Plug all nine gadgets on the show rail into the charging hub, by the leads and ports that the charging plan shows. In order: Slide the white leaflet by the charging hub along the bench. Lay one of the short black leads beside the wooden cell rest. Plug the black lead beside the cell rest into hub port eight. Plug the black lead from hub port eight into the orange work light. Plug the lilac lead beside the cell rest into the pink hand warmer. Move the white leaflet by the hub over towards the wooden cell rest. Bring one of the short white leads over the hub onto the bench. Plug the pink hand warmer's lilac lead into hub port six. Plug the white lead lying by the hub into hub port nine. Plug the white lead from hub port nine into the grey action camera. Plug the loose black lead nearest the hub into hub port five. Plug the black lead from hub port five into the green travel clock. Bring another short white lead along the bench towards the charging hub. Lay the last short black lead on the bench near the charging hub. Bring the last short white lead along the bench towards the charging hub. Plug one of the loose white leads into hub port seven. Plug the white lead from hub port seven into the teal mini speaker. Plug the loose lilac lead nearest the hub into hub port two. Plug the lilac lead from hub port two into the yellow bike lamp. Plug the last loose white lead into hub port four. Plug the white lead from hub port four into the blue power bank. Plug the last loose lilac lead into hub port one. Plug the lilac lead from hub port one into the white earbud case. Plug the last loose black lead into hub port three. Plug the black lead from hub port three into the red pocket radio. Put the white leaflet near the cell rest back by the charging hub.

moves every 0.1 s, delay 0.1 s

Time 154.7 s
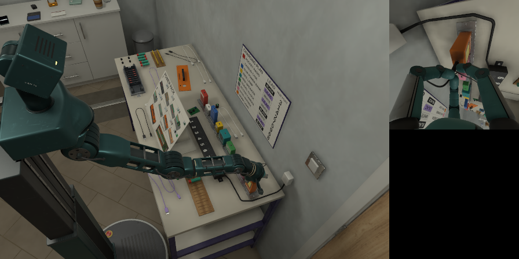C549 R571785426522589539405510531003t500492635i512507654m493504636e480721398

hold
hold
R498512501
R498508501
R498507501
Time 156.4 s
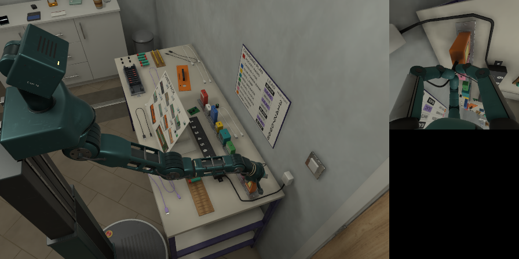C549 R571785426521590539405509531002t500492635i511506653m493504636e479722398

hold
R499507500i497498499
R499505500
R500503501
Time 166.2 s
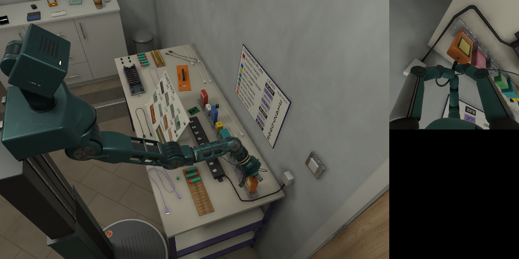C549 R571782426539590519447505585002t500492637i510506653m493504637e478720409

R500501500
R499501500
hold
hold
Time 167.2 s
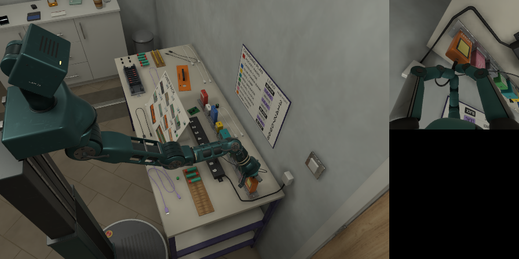C549 R571783426538590519447504585002t500492637i510506653m493504637e478720409

R499508499i500500499
R499511499
R499512499i501501498
R499512499
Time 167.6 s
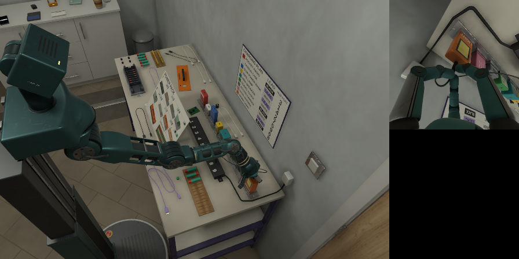C549 R571784426539590520447505585002t500492636i511506653m493504637e478719409

hold
R498510499
Ri499500501
hold
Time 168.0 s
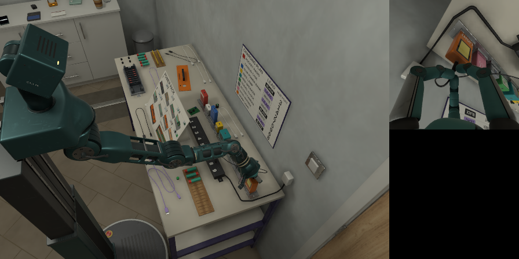C549 R571784426540590520447505585003t500492636i511507651m493504636e479719409

hold
R498512500
R498514501
R497515501
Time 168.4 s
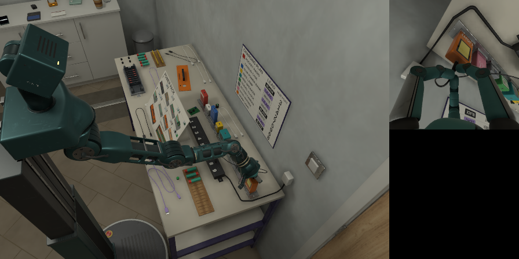C549 R572785426540590520447505585003t500492636i511506652m493504636e479718409

R497513500
R497513499
R497513497
R498513497
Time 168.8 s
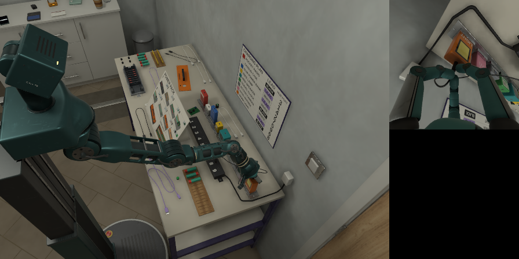C549 R571786426540589520447505585003t500492635i511506652m493504636e479718409

R499513498
hold
R498513499
hold
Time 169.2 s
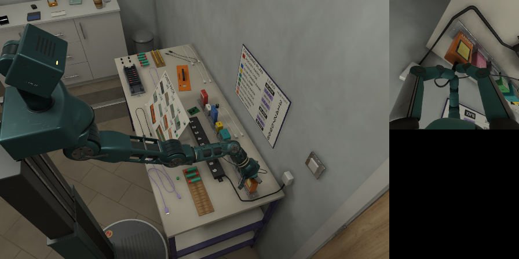C549 R571786426540589520447505585003t500492635i511506652m493504636e480717409

Ri499499501
Ri498499501
hold
Ri497498499
R498508499i497498498
R499504500
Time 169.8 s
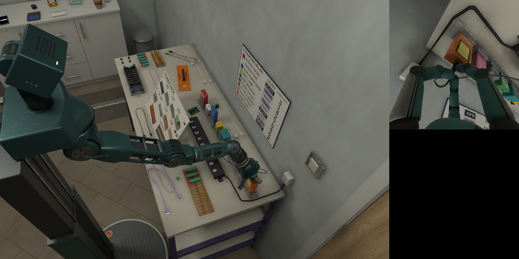C549 R571786426540589520447505585002t500492635i511506654m493504636e480717409

R501501500i500500499
R501499500
R501497500i500500498
R500497500i498499497
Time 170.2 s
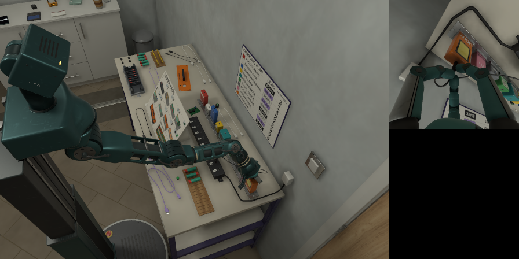C549 R571785426539590519447504585003t500492636i511507653m493504637e479718409

hold
Ri497498499
Ri497499501
hold
Rt500499500i497498490m500500499
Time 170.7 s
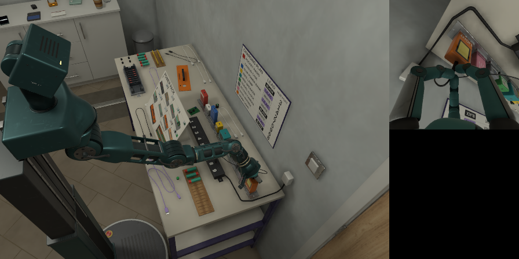C549 R571785426538590519447504585002t500492637i510506652m493504638e479718409

R501499500t500493499i503502480m494503498
R501501500t500488500i509505481m490506498
Rt500489499i510506487m490506498
R498502499t500495500i505503500m495503500
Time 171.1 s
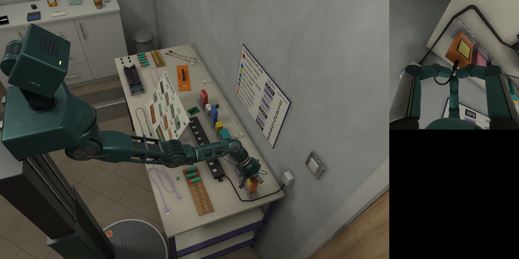C549 R572785426539590519447504585014t500484636i513508633m487507636e480718409

R498500499t500501500i500500504m499500501
R498498499
R497494499
R495490498
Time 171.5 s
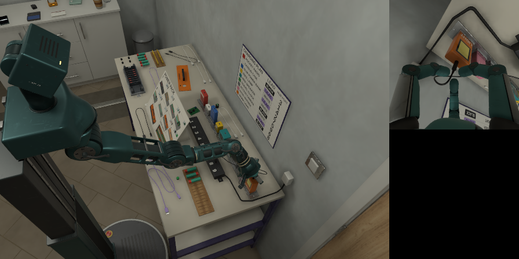C549 R571784426538590519447504585019t500482636i516509636m484509636e479719409

R492482496
R489475494
R487471493
R487471494
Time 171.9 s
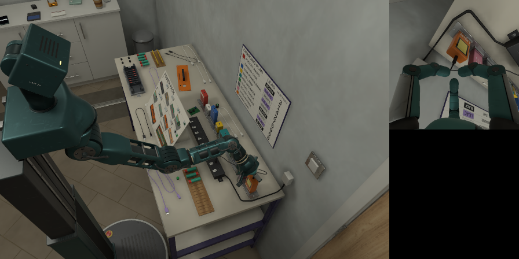C549 R568776424539590519447504585019t500483636i515509636m484509636e474725407

R492481496
hold
hold
R501500500
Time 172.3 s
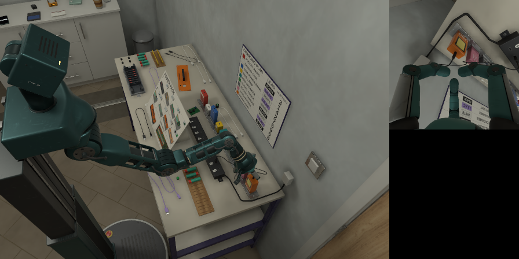C549 R565770422538590519447504585019t500483636i515509636m484509636e471728406

R500500500501500500500
R497504499505505499500t500502499i498499499m503498498
R493510498509511499500t500501500i499499500m501499500
R489516497515519498500t500502499i498499499m503498499
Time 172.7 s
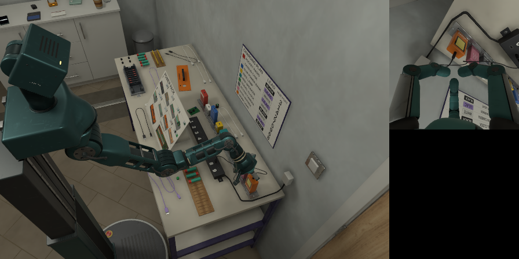C549 R564771422540589522451501587017t500483636i514508636m486508636e471729405

R486520497519524497500t500504498i495497497m505497497
R484522496521527497500t500500501i500500501m500500501
R483522496521528497500t500499501
R482521496520528497500
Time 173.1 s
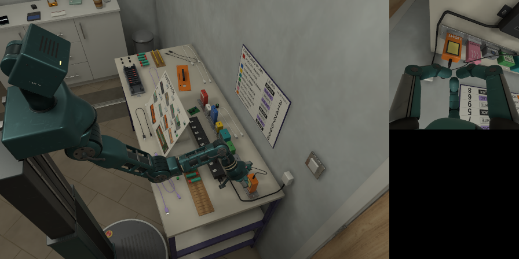C549 R559779421552580529483477596011t500485636i512507635m488507635e464735402

R480521496520528497500
R480519496520528497500
R479518496520529498500
R479517497520529498500
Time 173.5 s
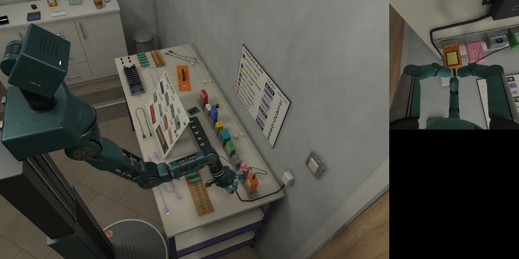C549 R551787419567569526519450585015t500484636i514508636m486508637e454742399

R478516497519529498500
R477515496519529498500
R476514496519529499500
R476513496519529499500
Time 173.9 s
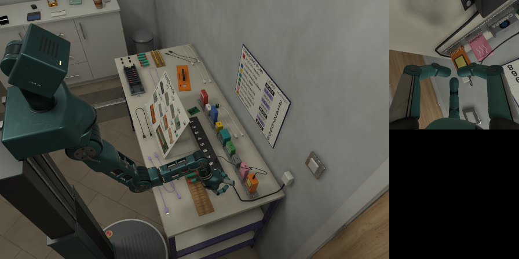C549 R542793418578562513547430553015t500484636i514508636m486508637e444747397

R476511496518529500500
R475510497518530500500
R475509497518530500500
R474509497518530501500
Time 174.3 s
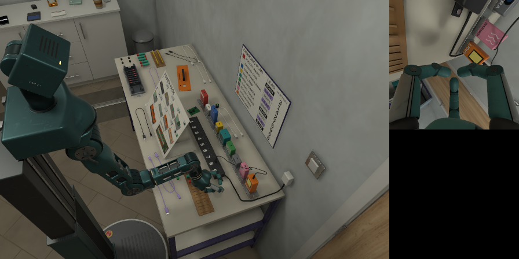C549 R531798416580560495560421509015t500484636i514508636m486508637e436750395

R474508497518529501500
R474507498518530502500
R473507498518530502500
R473506499518530503500
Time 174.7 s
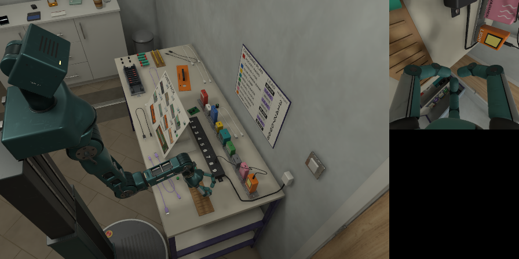C549 R520801414572565478556426463015t500484636i514508636m486508637e429751393

R473505499518530503500
R472505500518530504500
R472505501517530505500
R472505501517530505500
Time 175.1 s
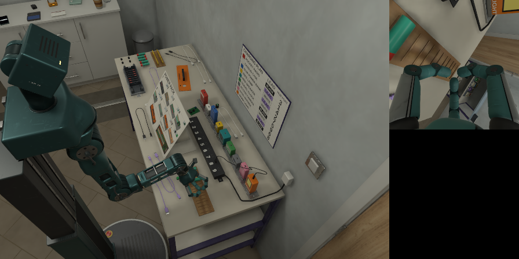C549 R508804414557576467535442426015t500484636i514508636m486508637e423752391

R472504502517529505500
R471504502517529506500
R471503503517530507500
R471503503518530507500
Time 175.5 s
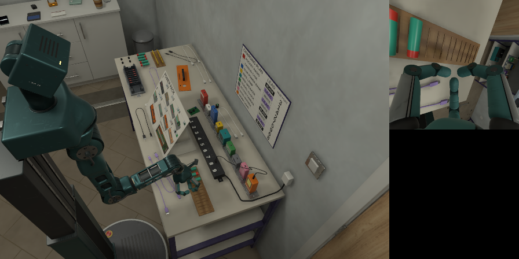C549 R495806415536588468502465406015t500484636i514508636m486508637e417753388

R473503503517529507500
R476503503515525507500
R480502504512521506500
R485501502508515504500
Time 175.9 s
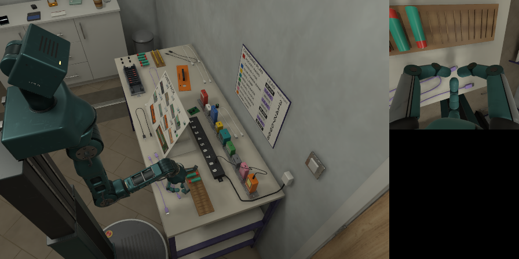C549 R484807417516597479467485407015t500484636i514508636m486508637e410753385

R490501501506510503500
R495500501504506502500
R497500501502503501500
hold
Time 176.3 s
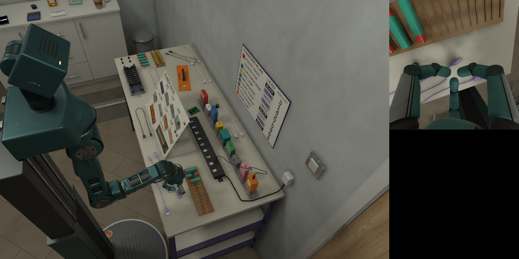C549 R480807418509598485455491411015t500484636i514508636m486508637e407753383

hold
hold
R500513498500499500500
R499526497500497500500
R499528497
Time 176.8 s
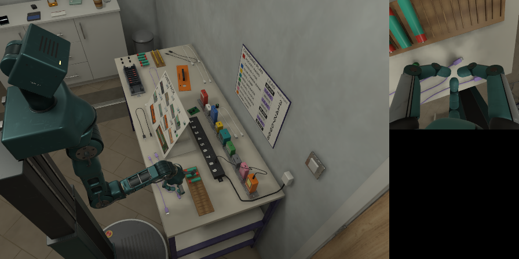C549 R480809418509598486455491411015t500484636i514508636m486508637e407753383

R500520499
R501513499
R500510500
R500509500
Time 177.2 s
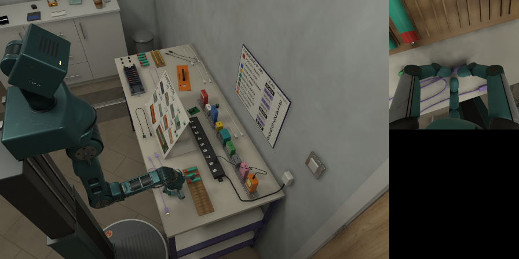C549 R480818417510598485457491410015t500484636i514508636m486508637e406753383

R499509500
R499509500i501501502
hold
Rt500499501i502501505m499501501
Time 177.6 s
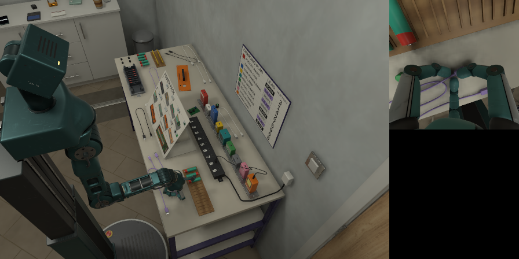C549 R480820417511598486457492410014t500484636i513507633m487508636e407753383

Ri503502505
Ri503502506
R498507500t500500501i504502506
Rt500504501i499500504m503498501
hold
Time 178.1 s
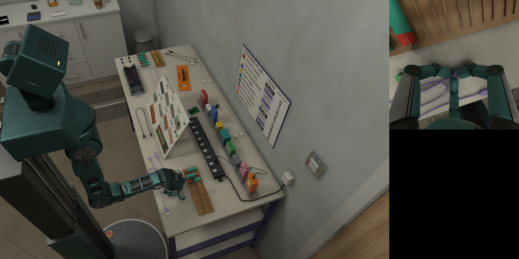C549 R480820417511598486457492410013t500485636i512507633m487507635e407753383

Rt500504500
R498508500t500504501i499499504m503498501
Rt500504501m499500501
Rt500504501i499500504
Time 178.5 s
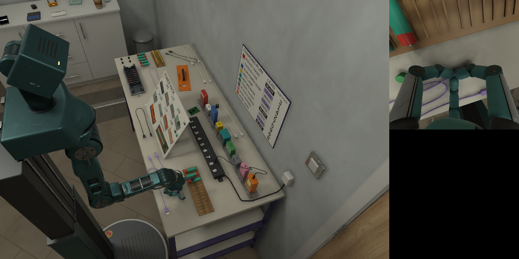C549 R480820417511598486457492410005t500491636i510506632m490506636e407753383

Rt500499500
Ri499500504
hold
Ri500500504
hold
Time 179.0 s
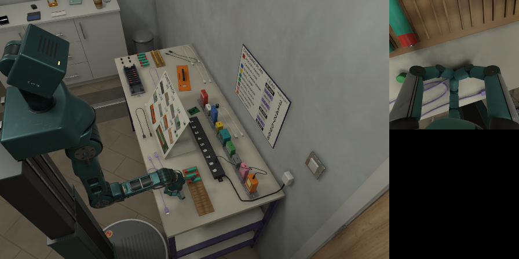C549 R481820417511598486457492410004t500491636i508504632m490506635e407753383

Ri500500505
Ri504502504
Rt500503498i500500502m503498498
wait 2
R498502499m504498498
R498495499t500503499i499499502m505497498
R498488499t500504498i498499501m505497497
R499483500t500505497i497498499m506497496
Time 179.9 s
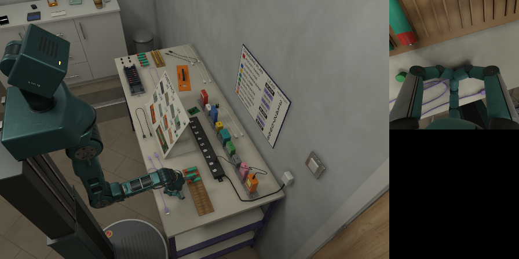C549 R480819417510598486457491410002t500491635i508504632m491505635e407753383

R499479500t500506496i496497498m507496495
R500476500i495497497m508496494
R500479500t500507496m508495494
R501486500t500507495i494496496m509495493
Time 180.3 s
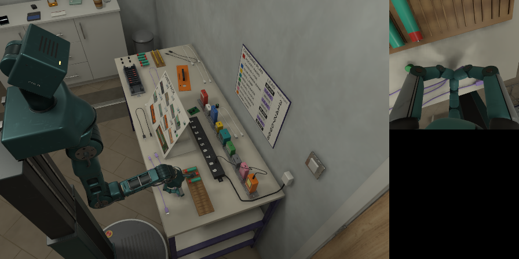C549 R480811417510598486457491410001t500492636i507504633m491505636e406753383

R500492500t500508495i493496496m510494493
R501496500i492496495m510494492
R500499500t500509494i492495494m511494491
Rt500510493i491495493m512493490
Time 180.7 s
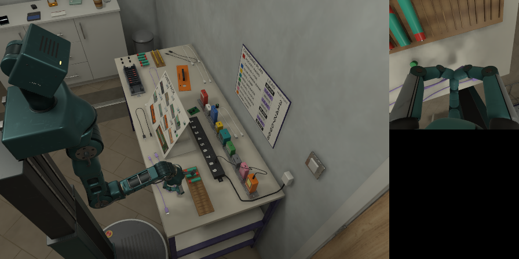C549 R480807417510598486457491410001t500492636i507504634m491505636e406753383

hold
Rt500511492i490494492m513492489
Ri491495498m514492488
Ri504503506
Ri505503507
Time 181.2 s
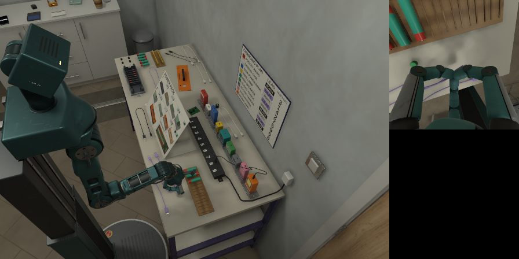C549 R480807417510598486457491410000t500492636i506504634m491505636e406753383

Ri508505507
Rt500511491i510506508
Ri512507508
Ri512507508
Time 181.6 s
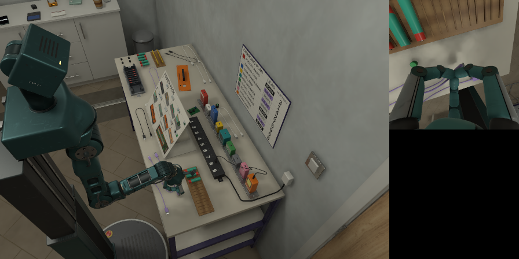C549 R480807417510598486457491410002t500493637i509505638m491505637e406753383

Ri512507507
hold
hold
Ri493496502
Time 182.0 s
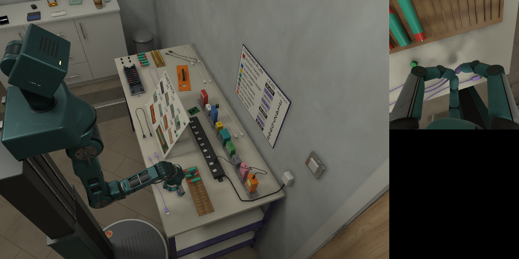C549 R480807417510598486457491410011t500493637i521512645m492505637e406753383

hold
hold
Ri493496501
Ri492496501
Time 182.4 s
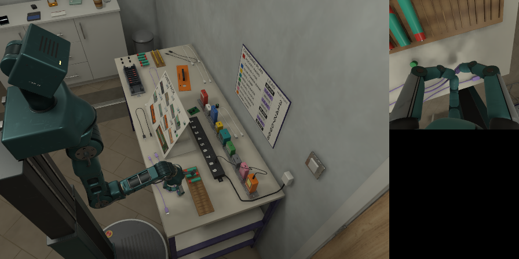C549 R480807417510598486457491410008t500493637i517510648m492505637e406753383

hold
Ri492496501
hold
hold
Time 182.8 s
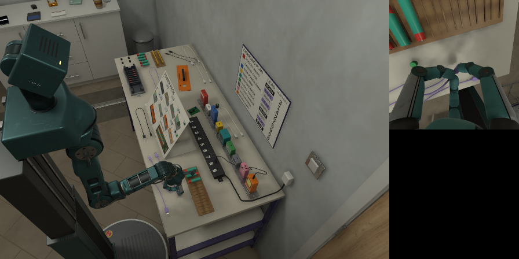C549 R480807417510598486457491410005t500493637i514508651m492505637e406753383

hold
Ri493496499
Ri492496500
hold
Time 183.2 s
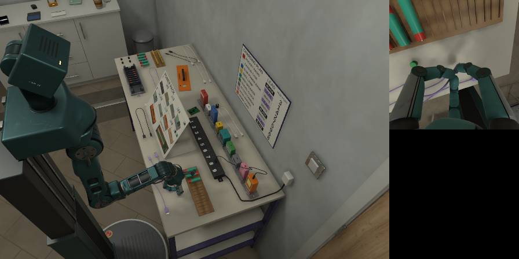C549 R480807417510598486457491410004t500493637i512507653m492505637e406753383

Ri492495499
Ri489494496
Ri487492494
hold
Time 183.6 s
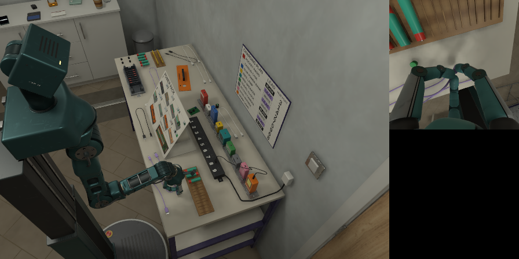C549 R480807417510598486457491410002t500493637i509505655m492505637e406753383

hold
hold
R499499501499500500500
R498497502499499500500
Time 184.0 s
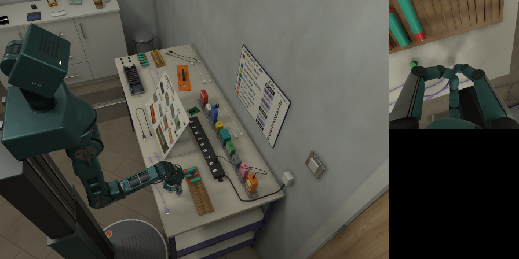C549 R480807417510598486457491410001t500493637i508505655m492505637e406753383

R496493505498498499500
R495490506497498498500
R493487508496498497500
R491484510495497497500
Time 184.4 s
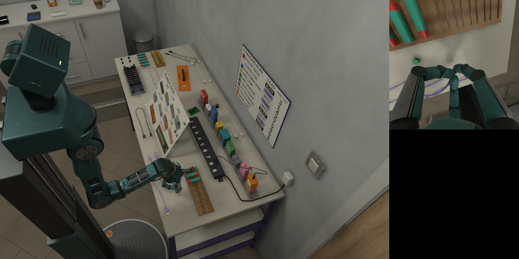C549 R479804418512598483459489409001t500493637i508505655m492505637e406753382

R489479511494497496500
R488475511493497495500
R487470510492497493500
R487466510491497491500
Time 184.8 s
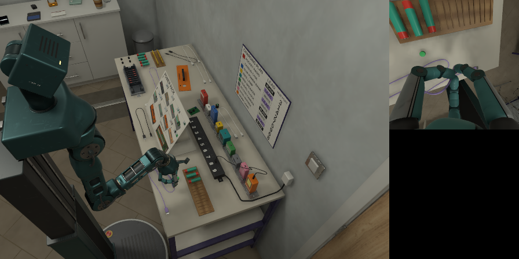C549 R474796423518595475462484409001t500493637i508505655m492505636e407752381

R487462510490498490500
R488459509489498489500
R489455507489499488500
R490452504489500487500
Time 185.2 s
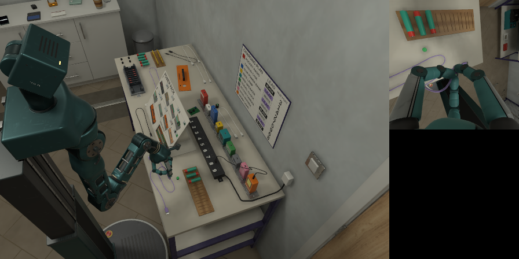C549 R469780426533587464463477410001t500493637i508505655m492505636e410753381

R492450501489501485500
R494450498489502485500
R497449496490503484500
R500449494490504484500
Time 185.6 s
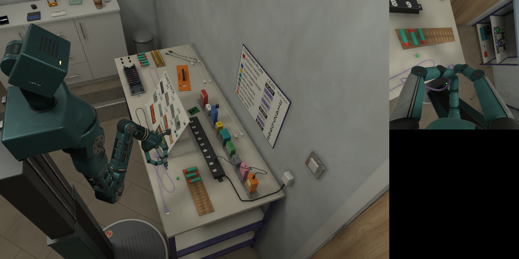C549 R466759426549572451456472414001t500493637i508505655m492505636e415753389

R502448493490505484500
R504448493490505485500
R505449495491504485500
R506450498492504485500
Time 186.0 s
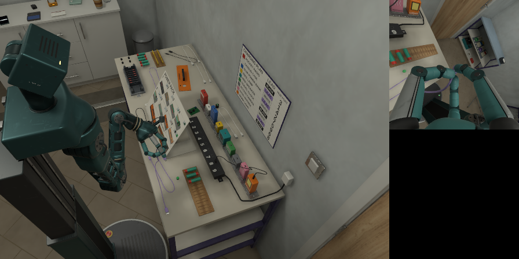C549 R467737423560553440445473421001t500493637i508505655m492505636e416752401

R507450502492503486500
R508452506492502487500
R509455511492501488500
R510458516492500489500
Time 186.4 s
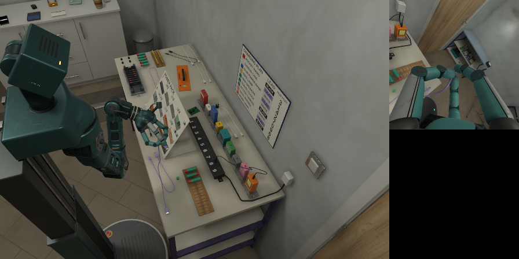C549 R470716424566534433437476426001t500493637i508505655m492505636e417748414

R511461521492499490500
R511464525493498491500
R511469530494496492500
R511473533494495494500
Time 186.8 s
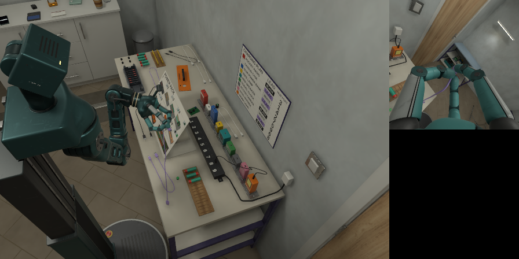C549 R474699432570517431435478428001t500493637i508505655m492505636e418743427

R510478534494495495500
R510481534495495496500
R509486532496494497500
R508489529496494498500
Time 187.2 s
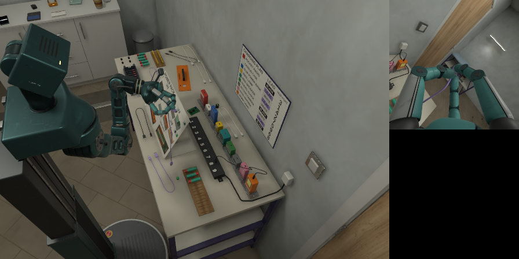C549 R478689446576506435438477425001t500493637i508505655m492505636e420737436

R507493526496495499500
R507495523497496499500
R506497519498497499500
R504498515499497500500
